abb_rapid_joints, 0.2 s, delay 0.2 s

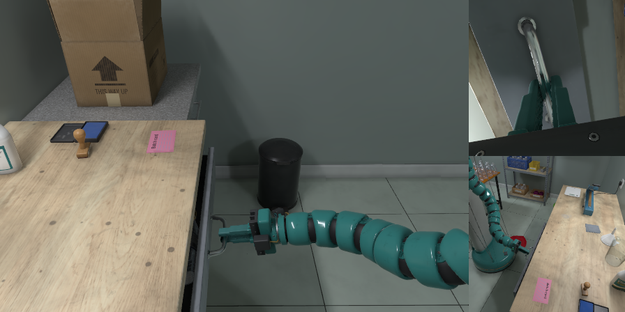R joints 76 -3 -19 19 48 -19 -20, 629 -376 798, 97 -10 -21, -21 1 -98, 11. Torso joints 771. Camera 599 274 1456, 1 -84 -55, -100 0 -1
MoveAbsJ [75.6,-3.5,-19.4,18.5,48.3,-19.1,-20.1], vmax, fine, tool0;
g_MoveTo 11.1;
Set_torso [770.5];

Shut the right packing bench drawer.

MoveAbsJ [75.2,-1.1,-20.3,15.4,50.0,-16.3,-23.4], vmax, fine, tool0;
g_MoveTo 0.0;
